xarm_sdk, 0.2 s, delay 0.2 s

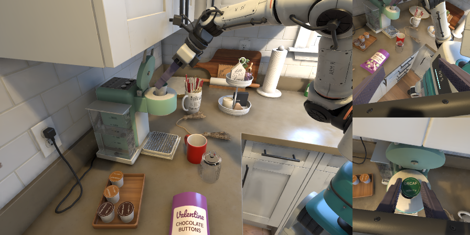R 381 -629 310, 45 -46 -77, -71 -71 1, 44. L 326 54 497, -19 -76 -62, -94 -2 33, 128. Camera 656 -41 574, -42 -73 -54, -87 50 0
right.set_servo_cartesian([380.6, -629.1, 309.7, 179.4, -39.8, -44.7])
right.set_gripper_position(295)
left.set_servo_cartesian([326.1, 54.1, 496.7, 152.1, -45.6, -67.8])
left.set_gripper_position(850)

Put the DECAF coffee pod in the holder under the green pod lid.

right.set_servo_cartesian([383.6, -632.0, 283.9, 179.8, -35.3, -44.9])
right.set_gripper_position(283)
left.set_servo_cartesian([326.2, 54.3, 496.7, 152.1, -45.6, -67.8])
